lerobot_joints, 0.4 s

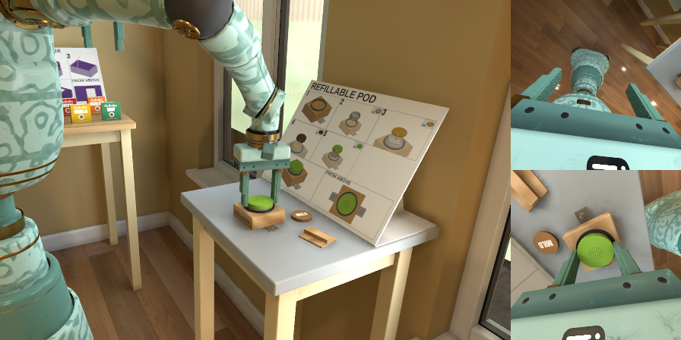R joints 81 93 -114 102 100 -64 -21, 288 -534 49, -1 0 -100, -77 64 1, 57. L joints 121 12 -98 107 -95 98 -119, 348 -6 339, 0 0 -100, 0 -100 0, 110. Torso joints 402. Base. Camera -412 -922 403, 82 47 -34, 51 -86 3
{"right_j1.pos": 81.4, "right_j2.pos": 92.6, "right_j3.pos": -113.6, "right_j4.pos": 102.1, "right_j5.pos": 99.7, "right_j6.pos": -64.2, "right_j7.pos": -20.8, "right_grip.pos": 52, "left_j1.pos": 120.9, "left_j2.pos": 12.5, "left_j3.pos": -97.6, "left_j4.pos": 107.1, "left_j5.pos": -95.2, "left_j6.pos": 97.7, "left_j7.pos": -118.9, "left_grip.pos": 100, "t1.pos": 402.0, "forward.pos": 0.0, "left.pos": 0.0, "turn_left.pos": 0.0}

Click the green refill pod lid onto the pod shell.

{"right_j1.pos": 81.4, "right_j2.pos": 92.9, "right_j3.pos": -113.4, "right_j4.pos": 102.5, "right_j5.pos": 99.2, "right_j6.pos": -63.9, "right_j7.pos": -20.8, "right_grip.pos": 66, "left_j1.pos": 120.9, "left_j2.pos": 12.5, "left_j3.pos": -97.6, "left_j4.pos": 107.0, "left_j5.pos": -95.2, "left_j6.pos": 97.7, "left_j7.pos": -118.9, "left_grip.pos": 100, "t1.pos": 402.2, "forward.pos": 0.0, "left.pos": 0.0, "turn_left.pos": 0.0}
